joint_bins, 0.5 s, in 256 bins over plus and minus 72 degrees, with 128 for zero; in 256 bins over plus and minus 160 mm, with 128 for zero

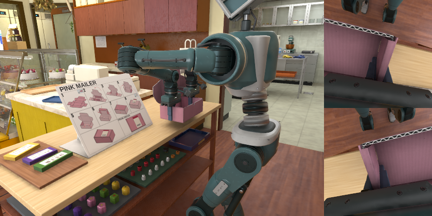R joints 76 38 -95 124 73 -86 87, 329 -107 55, 0 0 -100, -1 100 0, 9. L joints 93 34 -112 125 80 -72 92, 327 103 55, 0 0 -100, -1 100 0, 9. Torso joints 432. Base. Camera -257 989 430, 56 -77 -29, -81 -58 -2

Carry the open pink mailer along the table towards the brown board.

128 128 128 128 128 128 128 15 128 128 128 128 128 128 128 14 128 130 149 128
